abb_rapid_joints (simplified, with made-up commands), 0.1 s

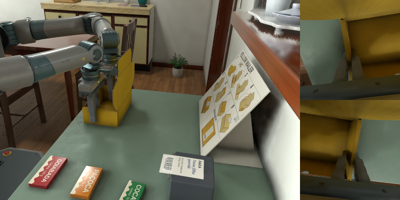R joints 98 28 -93 91 98 -89 64, 645 -118 28, 0 2 -100, -2 -100 -2, 18. L joints 98 23 -95 88 97 -88 63, 652 88 21, 1 0 -100, -2 -100 0, 9. Torso joints 496. Base. Camera 974 -924 541, -13 88 -45, 99 16 4
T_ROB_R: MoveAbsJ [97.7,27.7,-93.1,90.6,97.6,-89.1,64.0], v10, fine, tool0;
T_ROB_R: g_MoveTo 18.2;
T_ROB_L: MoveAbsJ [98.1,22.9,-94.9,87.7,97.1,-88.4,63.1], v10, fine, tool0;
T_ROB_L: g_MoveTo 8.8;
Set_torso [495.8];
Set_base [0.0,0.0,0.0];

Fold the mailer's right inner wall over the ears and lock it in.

T_ROB_R: MoveAbsJ [96.8,27.7,-94.2,90.7,96.1,-89.0,64.5], v80, fine, tool0;
T_ROB_R: g_MoveTo 9.3;
T_ROB_L: MoveAbsJ [97.4,22.9,-95.2,87.6,96.8,-87.9,63.0], v60, fine, tool0;
T_ROB_L: g_MoveTo 4.6;
Set_torso [494.5];
Set_base [0.0,0.1,0.0];
